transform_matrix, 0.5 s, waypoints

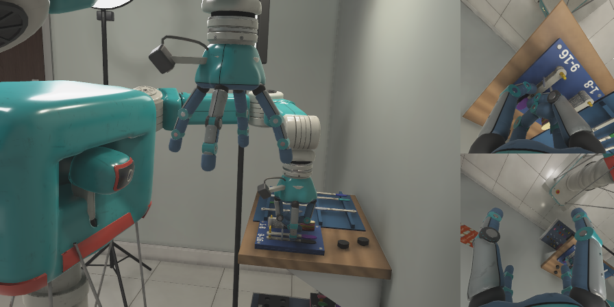R 405 -141 257, 0 0 -100, 0 100 0, 126, tips 0 -73 123, 72 0 123, 0 72 123, -72 0 123. L 456 174 23, 0 0 -100, -99 -14 0, 0, tips 0 -12 107, 10 0 123, 0 16 78, -10 0 122. Base. Camera 546 -604 355, -28 94 -21, 96 29 3
right matrix: -1.000 0.000 -0.004 0.405 0.000 1.000 0.000 -0.141 0.004 0.000 -1.000 0.257; gripper: 0.126; thumb: 0.000 -0.073 0.123; index: 0.072 0.000 0.123; middle: 0.000 0.072 0.123; ring: -0.072 0.000 0.123
left matrix: 0.140 -0.990 0.004 0.456 -0.990 -0.140 0.003 0.174 -0.002 -0.004 -1.000 0.023; gripper: 0.000; thumb: 0.000 -0.012 0.107; index: 0.010 0.000 0.123; middle: 0.000 0.016 0.078; ring: -0.010 0.000 0.122
base: 0.000 0.000 0.000

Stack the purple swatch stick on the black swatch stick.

left matrix: 0.140 -0.990 0.004 0.456 -0.990 -0.140 0.003 0.173 -0.002 -0.005 -1.000 0.020; thumb: 0.000 -0.014 0.104; index: 0.012 0.000 0.121; middle: 0.000 0.017 0.080; ring: -0.012 0.000 0.121
